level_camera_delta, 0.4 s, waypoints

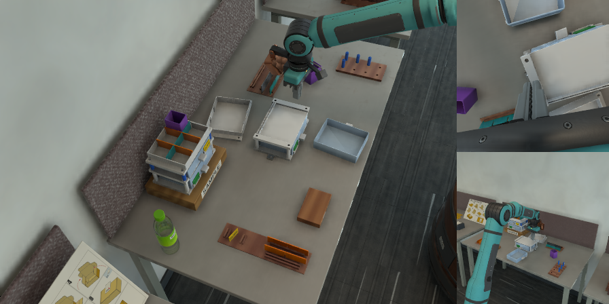R 135 1100 1087, -1 100 0, -52 -1 -85, 2. Camera 1860, -6 78 62, 100 8 0

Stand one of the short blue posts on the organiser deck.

R603509627500526500528
